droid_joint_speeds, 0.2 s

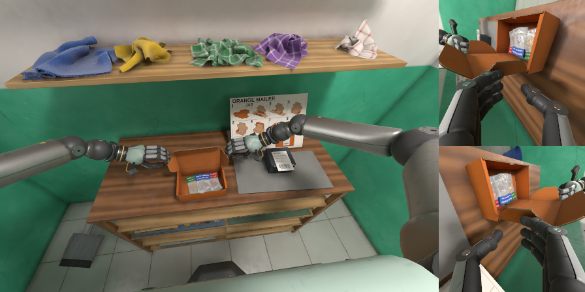R joints 77 51 -100 88 -30 32 50, 582 -118 943, 6 81 -58, 4 58 82, 30, tips 0 -25 145, 23 22 147, 0 23 147, -23 23 147. L joints 81 58 -107 90 -25 37 51, 576 181 949, 11 -82 -56, -7 56 -83, 30, tips 0 25 145, 23 -23 147, 0 -23 147, -23 -23 147. Torso joints 786. Base. Head -7 48. Camera 136 -9 1511, 66 -8 -75, -12 -99 0

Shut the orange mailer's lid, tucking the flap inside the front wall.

[-0.01, -0.11, 0.06, 0.05, 0.00, -0.10, 0.12, 0.76, 0.000, 0.000, 0.000, 0.000, 0.000, 0.000, 0.000, 0.000, 0.000, 0.000, 0.000, 0.000, 0.17, -0.13, -0.20, 0.10, 0.17, -0.10, 0.25, 0.76, 0.000, 0.000, 0.000, 0.000, 0.000, 0.000, 0.000, 0.000, 0.000, 0.000, 0.000, 0.000, -0.024, 0.000, 0.000, 0.00, 0.00, 0.00]
